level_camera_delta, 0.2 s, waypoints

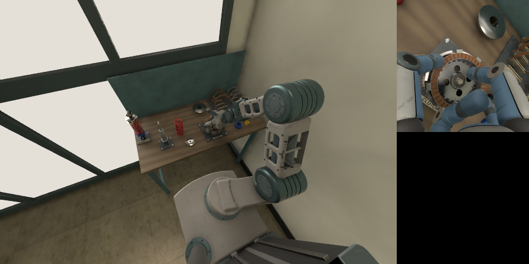R 104 659 561, -24 81 53, 92 1 40, 94, tips 0 -54 157, 22 0 158, 0 59 158, 24 0 98. Base. Camera 750, 0 81 59, 100 0 0

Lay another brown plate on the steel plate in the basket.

R499509500499499500485t500516497i500500500m500478497r500500501 B500500500
